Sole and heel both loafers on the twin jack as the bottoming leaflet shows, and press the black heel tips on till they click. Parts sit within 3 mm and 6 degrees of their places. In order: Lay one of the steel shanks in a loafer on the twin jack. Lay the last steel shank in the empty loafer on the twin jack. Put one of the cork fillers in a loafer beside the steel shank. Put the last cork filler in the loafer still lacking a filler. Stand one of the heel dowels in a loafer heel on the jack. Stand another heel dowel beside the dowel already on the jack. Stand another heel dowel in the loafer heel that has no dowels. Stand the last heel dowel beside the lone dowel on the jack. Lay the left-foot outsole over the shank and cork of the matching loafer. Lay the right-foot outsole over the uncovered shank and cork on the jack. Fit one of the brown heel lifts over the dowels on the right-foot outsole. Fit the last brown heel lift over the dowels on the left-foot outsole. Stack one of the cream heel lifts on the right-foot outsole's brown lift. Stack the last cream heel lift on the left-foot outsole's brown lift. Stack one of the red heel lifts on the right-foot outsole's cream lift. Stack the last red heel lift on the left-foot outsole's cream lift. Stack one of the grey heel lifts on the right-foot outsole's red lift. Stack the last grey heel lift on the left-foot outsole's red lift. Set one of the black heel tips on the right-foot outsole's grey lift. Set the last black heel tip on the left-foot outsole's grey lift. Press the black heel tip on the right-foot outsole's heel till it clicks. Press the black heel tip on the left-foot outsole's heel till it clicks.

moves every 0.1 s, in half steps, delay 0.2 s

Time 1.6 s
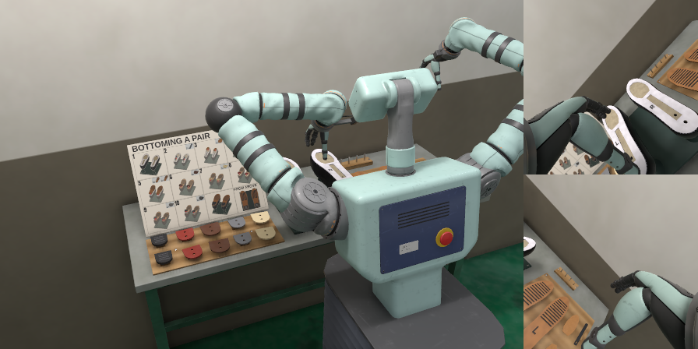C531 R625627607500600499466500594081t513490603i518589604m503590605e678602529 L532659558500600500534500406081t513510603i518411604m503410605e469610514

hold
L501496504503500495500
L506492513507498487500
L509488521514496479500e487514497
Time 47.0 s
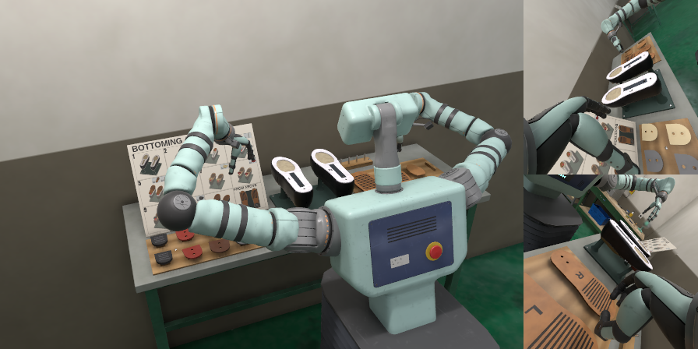C531 R608698618499600500406499465013t514522590i514557592m505537562e676667573 L475663546500600500443500418081t513510603i518411604m503410605e444645462

R589536544
R577534538
R562536529
R537534517
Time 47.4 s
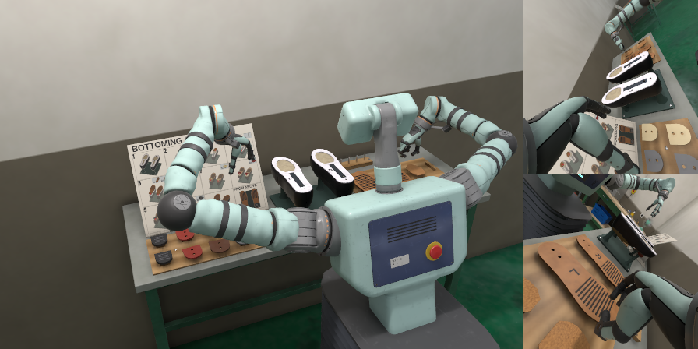C531 R628707627499600500406499465013t514522590i514557592m505537562e677668572 L476663546500600500443500418081t513510603i518411604m503410605e444645462

R513530503
R502518499
hold
hold
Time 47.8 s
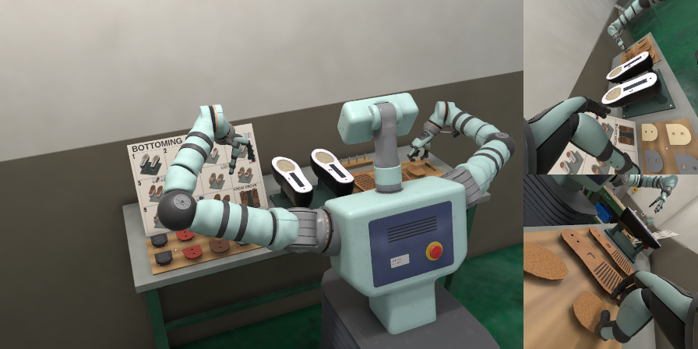C531 R634714631500600500406499465013t514522590i514557592m505537562e676670572 L476663546500600500443500418081t513510603i518411604m503410605e444645462

hold
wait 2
R499496496
R498496494
hold
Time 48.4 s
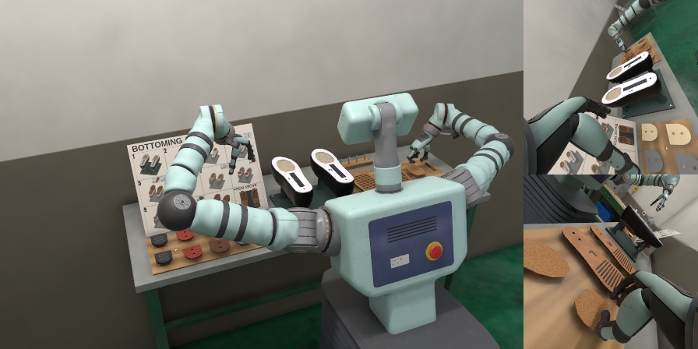C531 R634714631500600500406500465013t514522590i514557592m505537562e676670572 L476663546500600500443500418081t513510603i518411604m503410605e444645462

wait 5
Rt500500501i500501501m500500501
Rt500495507i499508508m499501510
Rt500483513i501520513m499509527
Rt501474512i502526510m498532539
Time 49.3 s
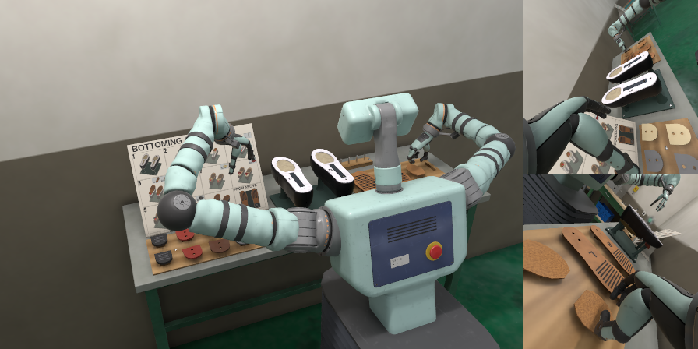C531 R634714631500600500406500465014t514521592i514559595m505536564e676670572 L476663546500600500443500418081t513510603i518411604m503410605e444645462

Rt499473506i503521504m499550532
Ri502512500m499538518
Rt498492499i502506500m500524503
Rm500511499
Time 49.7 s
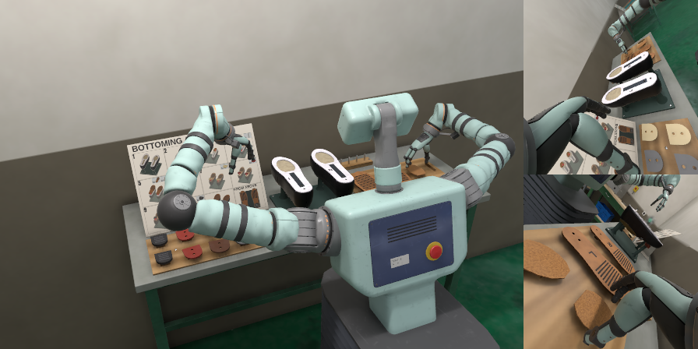C531 R634714631500600500406500465078t514492604i516587605m503579606e676670572 L476663546500600500443500418081t513510603i518411604m503410605e444645462

Rm500507499
hold
R500502497t500505501i500495500m500495500
R499508498t500510501i500495500m500489500
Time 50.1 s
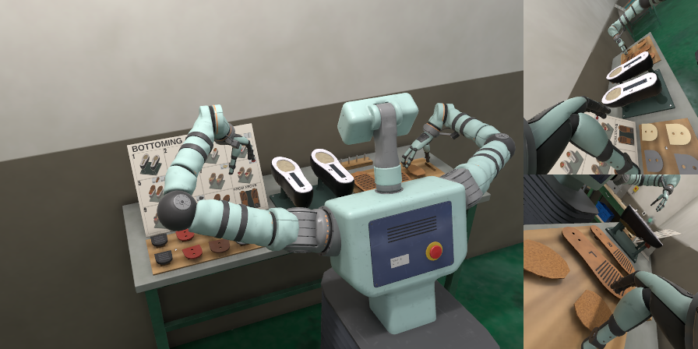C531 R634714631500600500406500465081t513490603i517587605m503589605e676670572 L476663546500600500443500418081t513510603i518411604m503410605e444645462

R499514498t500508501i500497500
R500518497500498500500t500505500i501501499m500495500
R500518497t500503500i501503498m500498500
R499518498
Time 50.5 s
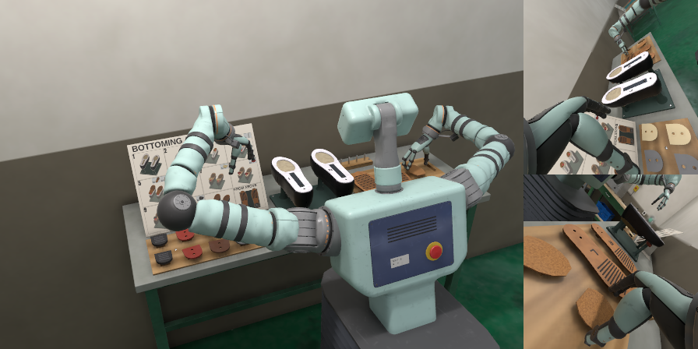C531 R634718631500600500407500464068t513499605i517579607m503579605e676671572 L476663546500600500443500418081t513510603i518411604m503410605e444645462

R499512498t500503501i500505499m500498500
R500504497t500501500i500506498m500499500
Ri500503498
Rt500499499i500501499m500501500
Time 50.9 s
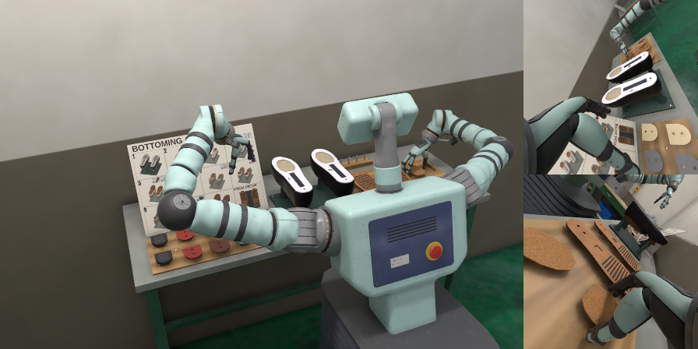C531 R634721631500600500407500464066t513501605i518582606m504578605e676673573 L476663546500600500443500418081t513510603i518411604m503410605e444645462

Ri500501499
Rt500505500m500495500
Rt500506500i500503498m500495500
Rt500506500i500508498m500495500
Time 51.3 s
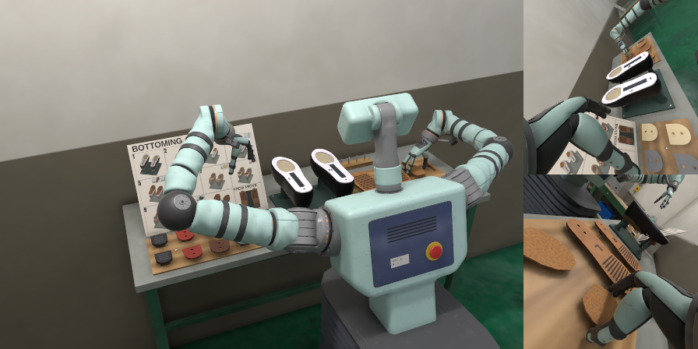C531 R634721631500600500407500464064t513501604i518579607m504577605e676673573 L476663546500600500443500418081t513510603i518411604m503410605e444645462

Rt500505500m500495500
Rt499505500m500495500
Rt499505500m500495500
Rt500502500i500499500m500499500
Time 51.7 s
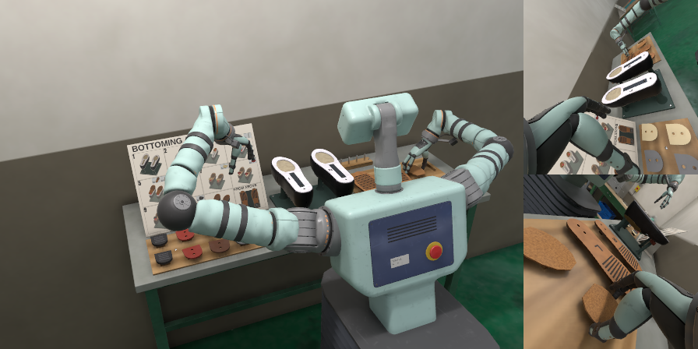C531 R634721631500600500407500464059t513508604i518586605m504571605e676673573 L476663546500600500443500418081t513510603i518411604m503410605e444645462

Rt500506500i500496501m500499500
Rt501510500i500494502m500497500
Rt501511499i500494501m500496499
R497484497t500510499i500495501m500493499
R491462495t500508499
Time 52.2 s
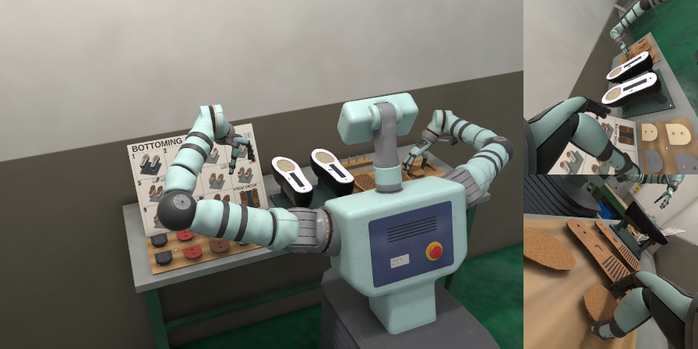C531 R634721631500600500407500464053t514511605i518581607m503573606e676673573 L476663546500600500443500418081t513510603i518411604m503410605e444645462

R469448487t499507499i500498500m500491498
R436448475
R417452467m501491499
R411454466
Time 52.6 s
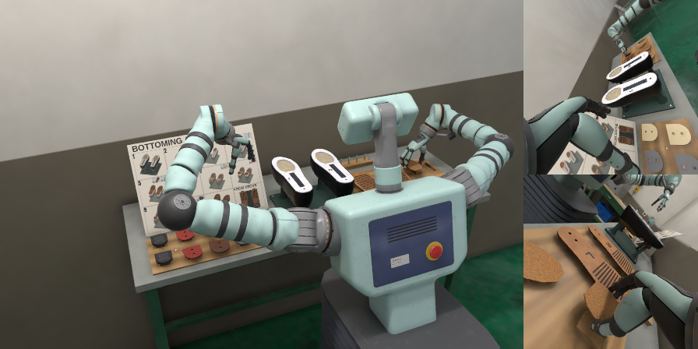C531 R626712628500600500407500464051t514512604i517577607m503572605e676670573 L476663546500600500443500418081t513510603i518411604m503410605e444645462

R411454466498502501500
R410454468
R408454466
R410454465t499509499
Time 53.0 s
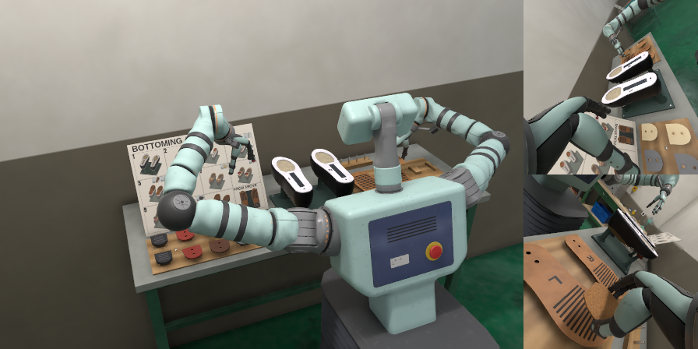C531 R607702621501600500406501465051t514511604i517577607m504572605e672669576 L475663546500600500443500418081t513510603i518411604m503410605e444645462

R411454466
R411454466
R411454466
R411456466
